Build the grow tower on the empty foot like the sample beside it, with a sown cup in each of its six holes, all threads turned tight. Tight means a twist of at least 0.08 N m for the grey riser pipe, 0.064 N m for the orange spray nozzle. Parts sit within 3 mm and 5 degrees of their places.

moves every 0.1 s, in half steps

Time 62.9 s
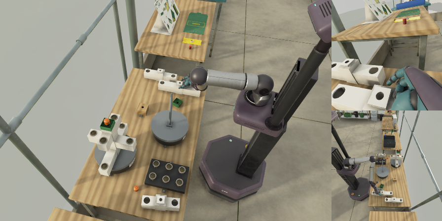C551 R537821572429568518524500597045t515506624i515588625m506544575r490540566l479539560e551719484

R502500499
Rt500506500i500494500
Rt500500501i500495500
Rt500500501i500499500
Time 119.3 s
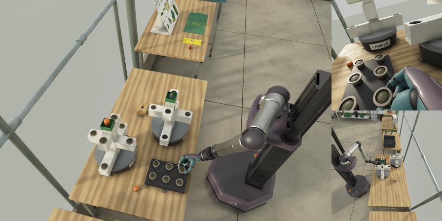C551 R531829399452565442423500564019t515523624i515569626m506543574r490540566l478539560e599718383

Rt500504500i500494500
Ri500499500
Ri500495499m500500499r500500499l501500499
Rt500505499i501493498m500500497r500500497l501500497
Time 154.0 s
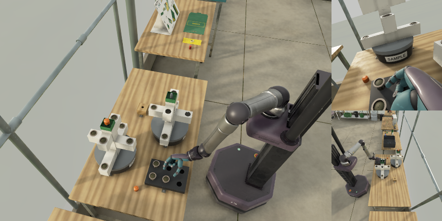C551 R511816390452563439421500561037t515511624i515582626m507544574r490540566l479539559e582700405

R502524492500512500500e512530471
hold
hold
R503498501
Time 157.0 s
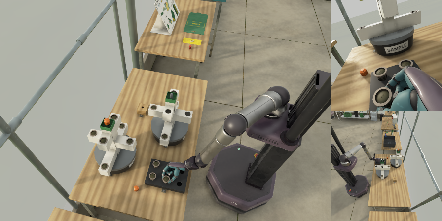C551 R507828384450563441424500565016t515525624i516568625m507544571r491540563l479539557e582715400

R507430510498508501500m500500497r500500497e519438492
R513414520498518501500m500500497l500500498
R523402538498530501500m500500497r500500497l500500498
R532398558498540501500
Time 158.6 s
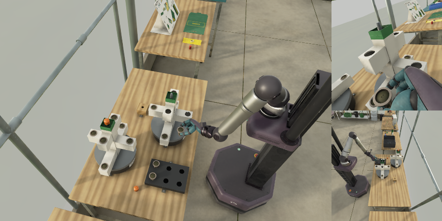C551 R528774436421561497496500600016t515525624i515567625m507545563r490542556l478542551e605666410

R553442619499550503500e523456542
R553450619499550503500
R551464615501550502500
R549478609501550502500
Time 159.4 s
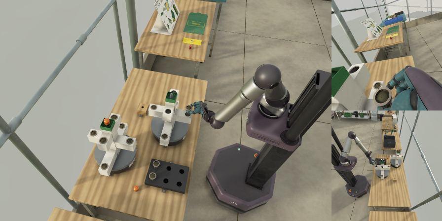C551 R541768467426559533541500591016t515525624i515567625m507545563r490542556l478542551e605660420

hold
R505500504
hold
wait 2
R501518502
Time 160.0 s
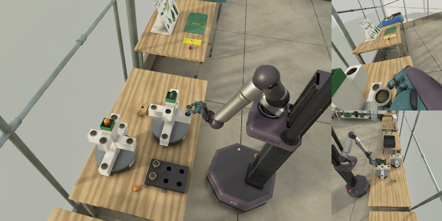C551 R541768467427559534542500591016t515525624i515567625m507545563r490542556l478542551e604660420

R499536503
R499550503
R499550503e468542473
R501544502e473538475
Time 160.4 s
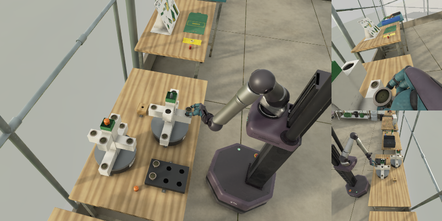C551 R541774468427559535542500591016t515525624i515567625m507545563r490542556l478542551e599665417

R501534502
R503522501
hold
hold
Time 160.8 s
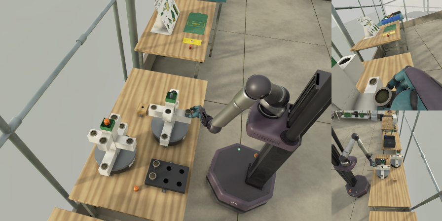C551 R540779468427559534542500591016t515525624i515567625m507545563r490542556l478542551e597669415

hold
hold
Rt501505499i501494498
R503498501t500502500i500498500
Rt500499500i500501500
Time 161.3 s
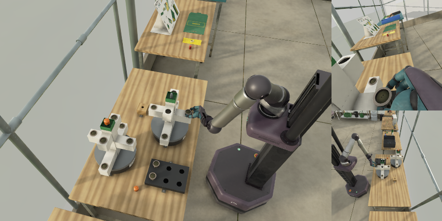C551 R541779468427559534542500591017t515525624i515568625m507545563r490542556l478542551e597669415

R503496501t500497500i500503500
Rt500495500i500505500
Rt500487500i500514500m500499505r500500503l500499501
Ri500512500m500499506r500499504l500498505
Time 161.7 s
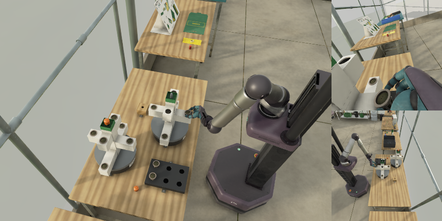C551 R541779467427559534542500591027t515518624i515575625m507544564r490542557l478541552e597669415

Rt500493500i500507500m500500506r500500505l500499504
Rm499500506r500499504l500499502
R504492499m499500505r500500503l500500502
R514478496m500500504
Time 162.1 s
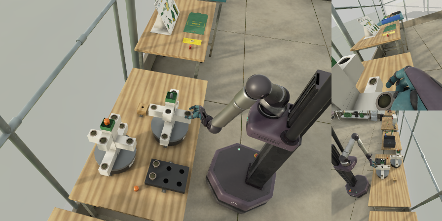C551 R541779467427559534542500591037t515511624i515582625m506544572r490541562l478540556e597669415

R522464493m500500502r500500502
R525458491l501500502
R522462493r500500502
Rr500499501
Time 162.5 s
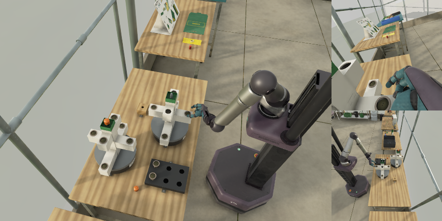C551 R544773466427559534542500591037t515511624i515582625m506544574r490541565l479540558e602664417

R509486499r500499501l500500501
Rr500499501
Rl500499501
hold
hold
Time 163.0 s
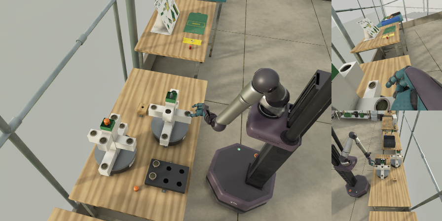C551 R544772466427559534542500591037t515511624i515582625m506544574r490540566l479539560e603662417

B501502500
B502511500
B504524500
B506537500
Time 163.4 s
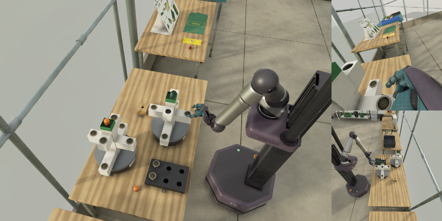C551 R542771463427559534542500591037t515511624i515582625m506544574r490540566l479539560e601662414

B507548500
R499500498 B508556500
B509560500
B510560500
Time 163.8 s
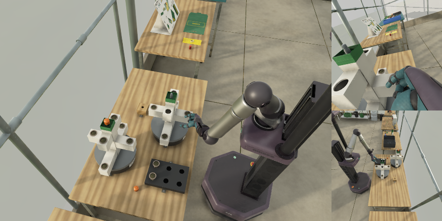C551 R530772444427559534542500591037t515511624i515582625m506544574r490540566l479539560e588662395

B509557500
B508551500
B506542500
B504530500
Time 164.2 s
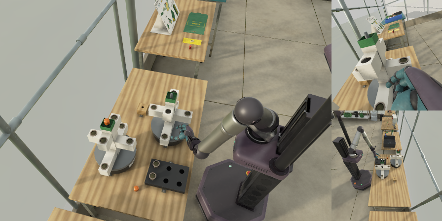C551 R517772425427559534542500591037t515511624i515582625m506544574r490540566l479539560e576662377

B502517500
hold
hold
hold
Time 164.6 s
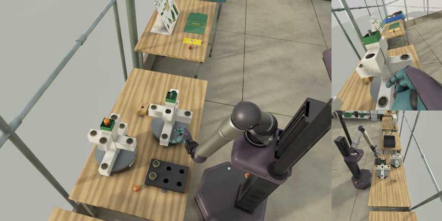C551 R515772422427559534542500591037t515511624i515582625m506544574r490540566l479539560e574662373

hold
hold
hold
hold
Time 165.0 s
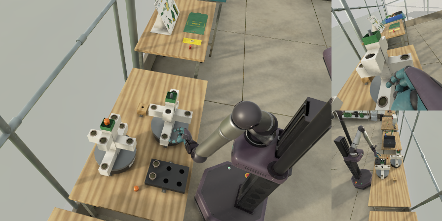C551 R515772422427559534542500591037t515511624i515582625m506544574r490540566l479539560e574662373

hold
R493526493499492498500
R482554483497482495500
R467590472497476492500
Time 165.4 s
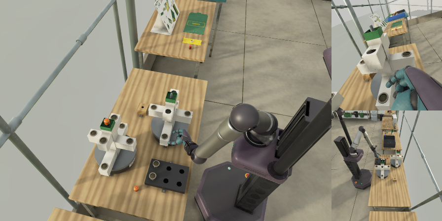C551 R513776421426560530538500593037t515511624i515582625m506544574r490540566l479539560e572664372

R459614465497474492500
R456630460497476492500
R455638458497480495500e438622450
R456640455497482495500e443628454
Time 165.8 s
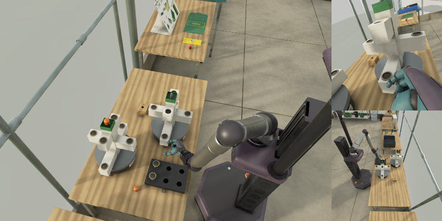C551 R506796414425563521527500596037t515511624i515582625m506544574r490540566l479539560e562679365

R458638456497484495500e450630461
R464622461498486494500
R471600471499486496500
R481566482
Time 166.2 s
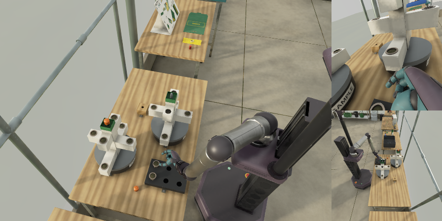C551 R500815408425565515519500598037t515511624i515582625m506544574r490540566l479539560e555698360

R491536489499494498500
hold
R502502499
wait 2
R494510502t500503500i500498500
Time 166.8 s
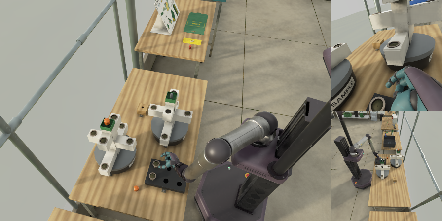C551 R499818407426566513517500598037t515511624i515582625m506544574r490540566l479539560e554702360

R487526502t500507500i500493500m500500498r500500498l500501498
R478544503t500502500i500498500m500500501r499500500l501500500
R473552503t500506500i500494500m500500499r500500499l501500499
R474548505t500501500i500501500m500500501r500500501l500500501
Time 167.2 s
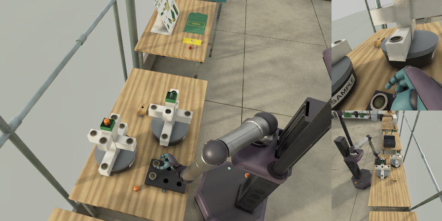C551 R496823407426566513517500598030t515516624i515577625m506544574r490540565l479539559e552707361

R479540504
R488526503t500498500i500502500l500500501
Rt500499500
hold
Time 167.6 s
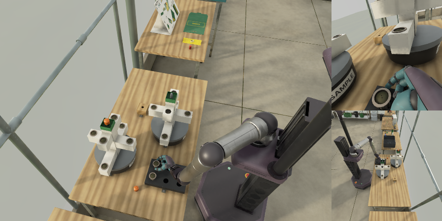C551 R493828407426566513517500598030t515516624i515578625m506544574r490540566l479539560e550713362

hold
hold
R499500503t500505500i500495500
hold
R498502501t500505500i500495500
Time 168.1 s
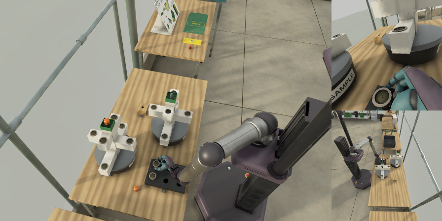C551 R493829408426566513517500598024t515520624i515574625m506544574r490540566l479539560e549713362

Rt500504500i500495500
Rt500504500i500495500
Rt500504500i500495500
Rt500504500i500495500
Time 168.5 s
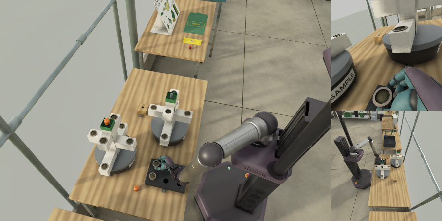C551 R493829407426566513517500598018t515524624i515569626m506544574r490540566l479539560e549713362

Rt500501500i500497500
Rt500503499i500495499r500500499l500500499
Rt501508498i501491497m500500497r500500497l500500497
R501494502l501500497
R503476501t501510498i501492498m500500497r500500497l501501497e507480496
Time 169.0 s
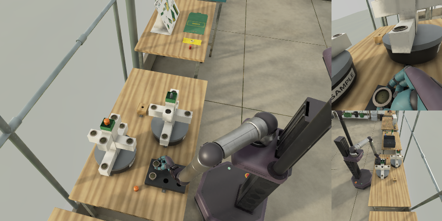C551 R493829408426566513517500598016t515524624i515567625m506544572r490540564l479539557e549713362

R502454503m500500497r500500497l501501497e511458498
R503426505500506500500t500509498m500500497r500500497e512434507
R504406509498514501500m500500497r500500497l500500498e514414517
R504384517499520503500
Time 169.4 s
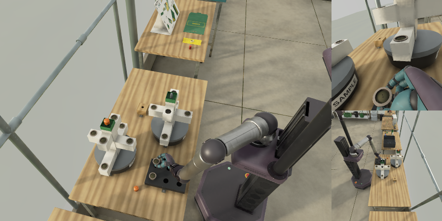C551 R493820408426566515520500598016t515525624i515567625m506544568r490540560l479540554e551705363

R505372526499524503500m500500497r500501497l500500498
R505364533501522502500
R506360537501520502500i501491498m500500497l500501498
R505360540501518502500m500501497r500501499e541388547
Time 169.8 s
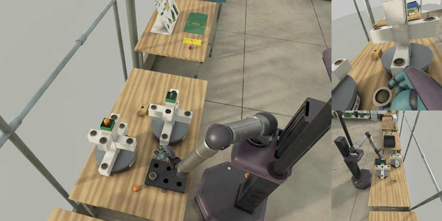C551 R493800413428565523531500595016t515525624i515567625m506544565r490541557l479540552e555687369

R507360543501516502500
R509362547501514502500
R511364553501514502500r499501499l500501500
R514366558501514502500
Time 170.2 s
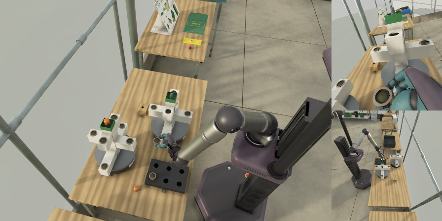C551 R494779420429564529538500592016t515525624i515567625m506545563r490542557l478541551e562670377

R517368561501514502500
R521372568501514502500
R527378573501516502500e569428550
R534386583501518502500
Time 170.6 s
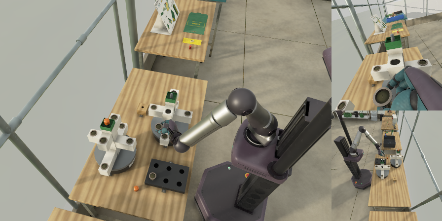C551 R497759430431564535545500589016t515525624i515567625m506545563r490542556l478542551e572657387

R541400590502522503500
R552424603502526503500
R558450608502528503500
R557480599502526503500
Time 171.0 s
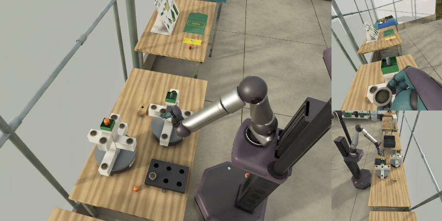C551 R504746445435563544556500583016t515525624i515567625m506545563r490542556l478542551e581650394

R549502580501522502500
R533510550501516502500
R521508527
R509504511
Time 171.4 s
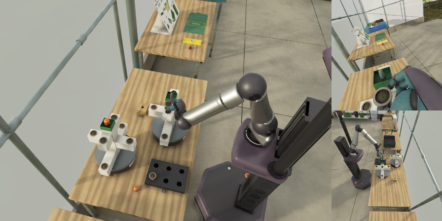C551 R509747455439562550564500577016t515525624i515567625m506545563r490542556l478542551e580650396

hold
hold
hold
R501518502
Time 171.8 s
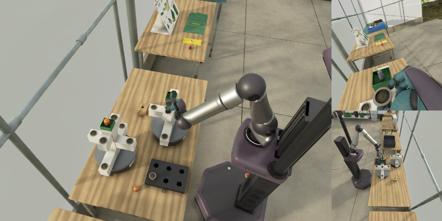C551 R510747455440562551564500577016t515525624i515567625m506545563r490542556l478542551e580650396

R502536499
R502550499
R502550499e463528481
R503542501
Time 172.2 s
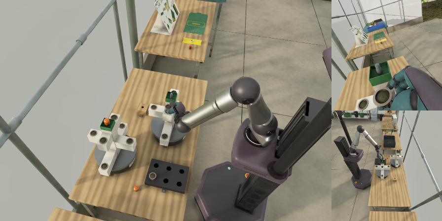C551 R510754455440562551564500577016t515525624i515567625m506545563r490542556l478542551e575653394

R503534501
R504522502
hold
hold
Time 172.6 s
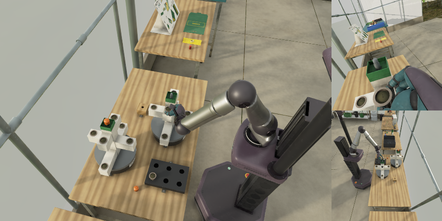C551 R510758455440562551564500577016t515525624i515567625m506545563r490542556l478542551e572656393

hold
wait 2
R503498501t500506499i501494499
R501496502t500502500i500498500
Rt500499500i500501500
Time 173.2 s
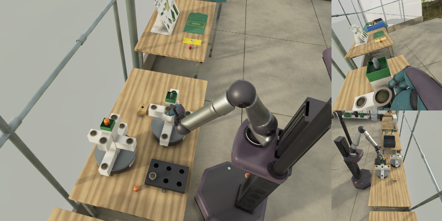C551 R510758455440562551564500577017t515524624i515568625m506545563r490542556l478542551e572656393

Rt500497500i500503500
R503498501t500495500i500505500
Rt500487500i500513500m500499505r500500503l501498502
Rt500489500m500499506r500499504l500499502
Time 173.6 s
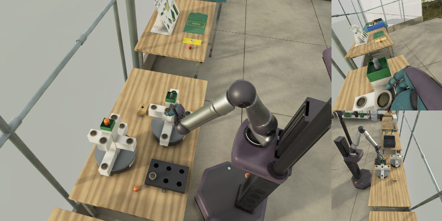C551 R510757455440562551564500577031t515515624i515578626m506544566r490542558l478541552e572656393

Rm500500506r500500505l500498505
Rt500498500m500500506r500500504l500500504
Rm500500505r500500503l501500502
R506490498r500500502l501500502
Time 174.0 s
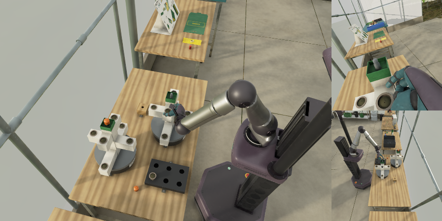C551 R510757455440562551564500577037t515511624i515582625m506544573r490542563l478540556e572656393

R513474491m500500502r500500502l500500502
R523452480500494500500l500500502
R532434464500482500500
R530428448500466500500r500499501
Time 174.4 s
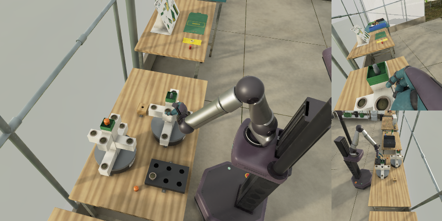C551 R512750452437562548561500580037t515511624i515582625m506544574r490542564l478540559e578652394

R519434427500450500500l501499501
R500458413500440500500r500499501
R477494405499432498500r500499501
R463530405500430500500
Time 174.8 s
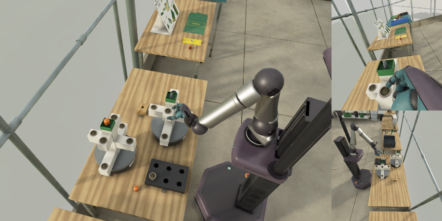C551 R511745438426562526533500594037t515511624i515582625m506544574r490540566l479539559e593644396

R454562410500430500500
R454588417500430500500
R456604423499430498500
R461616430498430497500
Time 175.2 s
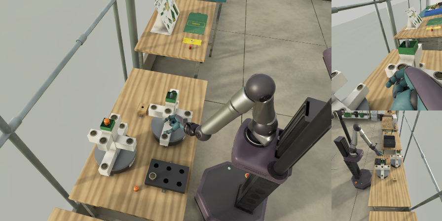C551 R504757424421562498497499600037t515511624i515582625m506544574r490540566l479539559e586648393

R464622435498430497500
R466626438498432497500
R467630440499430498500
R468630442499430498500e370608536
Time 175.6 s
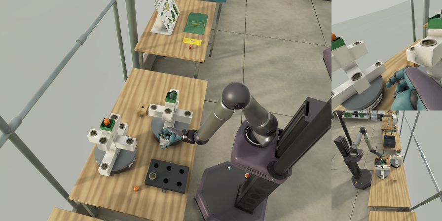C551 R498776413429564471461499592037t515511624i515582625m506544574r490540566l479539559e567659393

R469632443497430499500e377618543
R472632447497430499500e390624547
R473634448497430499500e401630549
R474632450499430498500e414632548
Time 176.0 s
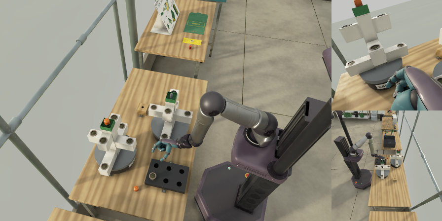C551 R493797404445564447430500572037t515511624i515582625m506544574r490540566l479539559e550677400

R475630452500432500500e427632542
R478616457500440500500e443620533
R482594466500452500500
R487564477500468500500
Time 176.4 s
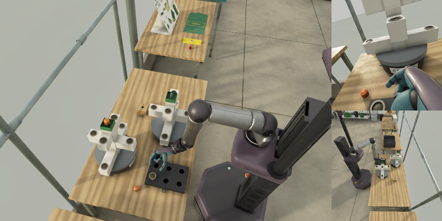C551 R491814396464564432412500547037t515511624i515582625m506544574r490540566l479539560e540696405

R494536487500482500500
hold
hold
hold
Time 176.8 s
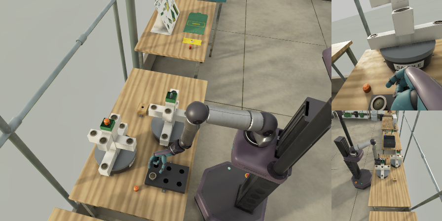C551 R490818395468564430409500542037t515511624i515582625m506544574r490540566l479539559e538701406

hold
R497512495t500505500i500496500
R492526488501500502500t500504500m500500499
R488544479t500504500m500499500
R488552474t500503500i500496500m500500499
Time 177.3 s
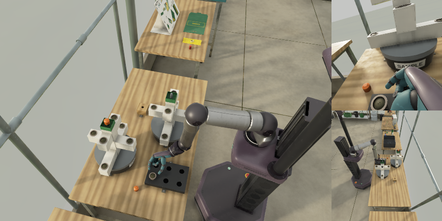C551 R489821394468564431409500542031t515515624i515579625m506544574r490540566l479539559e537704405

R489550473t500499500i500499500m500500501
R491542479t501500500
R496528486t500499500
Rt500501500
